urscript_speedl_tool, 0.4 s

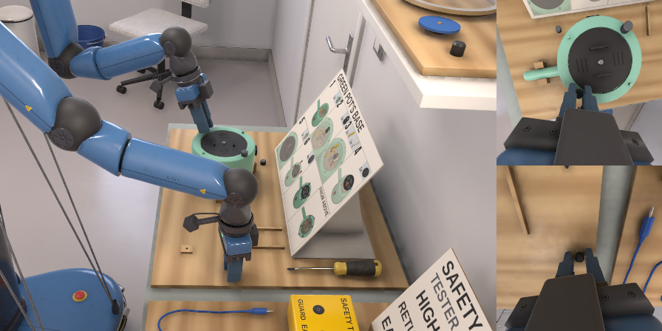R 27 843 777, 1 100 0, 23 0 -97, 24. L -57 725 1153, 34 94 -10, -29 0 -96, 15. Base. Camera 870, 4 59 81, 100 -7 0

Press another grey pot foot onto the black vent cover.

speedl(in_tool([0.001, 0.001, 0.001, 0.00, 0.00, 0.00]), a=5) # right
rq_move(246) # right
speedl(in_tool([-0.001, 0.002, 0.002, 0.00, 0.00, 0.00]), a=5) # left
rq_move(174) # left
set_base([0.000, 0.000, 0.000])
